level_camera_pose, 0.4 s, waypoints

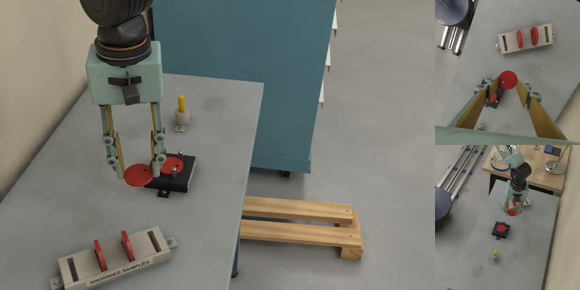R -148 590 686, 0 100 0, -99 0 -11, 56. Camera 700, 1 62 78, 100 -1 0
R463648422500600500401500489056

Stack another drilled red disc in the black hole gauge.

R473648437500600500411500545050
